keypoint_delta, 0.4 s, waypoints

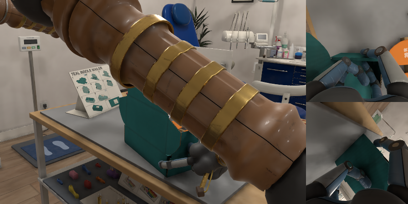R 109 429 806, -49 46 74, -25 -89 38, 87, tips 0 33 114, 78 0 179, 0 140 161, -73 0 179. L -35 430 1035, -23 94 25, 26 -19 95, 44, tips 0 28 179, -26 0 113, -1 -35 179, -38 -1 180. Base. Camera 1308, 1 29 96, 100 -3 0

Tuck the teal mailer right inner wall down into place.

R501500499499500501499500501t500499500i497499500m500500500r505500500 L501502501494503485503497517t500489494i500500501m501506501r506504501 B500500500
